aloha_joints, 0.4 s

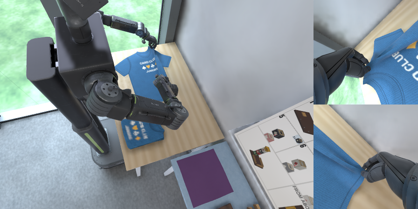R joints 60 18 -107 93 18 -71 101, 470 -3 861, 0 0 -100, 100 -1 0, 0, tips 15 38 101, 19 51 105, 3 51 105, -10 45 103, -23 46 92. L joints 3 59 -24 87 47 -35 16, 476 431 861, 0 0 -100, -100 1 0, 0, tips 15 -38 102, 19 -51 106, 3 -49 105, -11 -44 103, -24 -45 92. Torso joints 856. Base. Camera 110 -511 1803, 22 42 -88, 94 -32 9
[0.052, 1.023, -0.417, 1.521, 0.826, -0.607, 0.282, 0.00, 0.015, -0.038, 0.102, 0.019, -0.051, 0.106, 0.003, -0.049, 0.105, -0.011, -0.044, 0.103, -0.024, -0.045, 0.092, 1.055, 0.314, -1.867, 1.631, 0.318, -1.237, 1.768, 0.00, 0.015, 0.038, 0.101, 0.019, 0.051, 0.105, 0.003, 0.051, 0.105, -0.010, 0.045, 0.103, -0.023, 0.046, 0.092, 0.856, 0.000, 0.000, 0.000]

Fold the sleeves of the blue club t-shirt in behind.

[-0.164, 1.209, -0.285, 1.748, 0.820, -0.606, 0.459, 0.00, 0.017, -0.059, 0.090, 0.017, -0.032, 0.098, 0.004, -0.040, 0.101, -0.011, -0.045, 0.102, -0.024, -0.045, 0.092, 1.116, 0.357, -1.869, 1.855, 0.354, -1.396, 1.811, 0.01, 0.016, 0.058, 0.090, 0.017, 0.034, 0.098, 0.004, 0.042, 0.101, -0.010, 0.046, 0.102, -0.023, 0.047, 0.092, 0.856, 0.000, 0.000, 0.000]
